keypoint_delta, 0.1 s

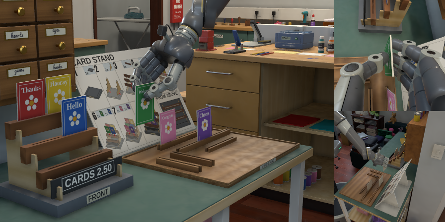R -52 259 1371, -55 72 -43, -72 -15 68, 0, tips 0 -12 175, 30 10 178, 0 9 178, -30 9 178. Base. Camera 448, 0 22 98, 100 0 0

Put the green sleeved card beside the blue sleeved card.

R473489457498500500498500500t500508496i500496498m500496498r500496498 B500500500
